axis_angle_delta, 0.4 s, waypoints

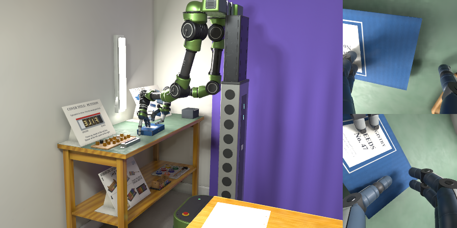R 501 -101 62, 57 25 -79, 81 -35 47, 28, tips 0 -22 145, 12 23 147, -12 23 147. L 496 81 37, 2 -16 -99, -9 98 -16, 126, tips 0 75 146, 12 -76 145, -12 -78 145. Base. Camera -693 2249 618, 40 -90 -19, -91 -41 1

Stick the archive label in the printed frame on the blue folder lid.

right position: -0.1 0.0 -1.0; rotation: -0.93 0.34 -0.16 0.6; gripper: 4.9; thumb: 0.0 -2.1 0.3; index: 0.0 0.0 0.0; middle: 0.0 0.0 0.0
left position: -2.9 0.3 -0.2; rotation: 0.94 0.34 0.04 1.2; gripper: 11.6; thumb: 0.0 -0.1 0.0; index: 0.0 1.0 0.4; middle: 0.0 1.0 0.4
base: 0.0 0.0 0.0
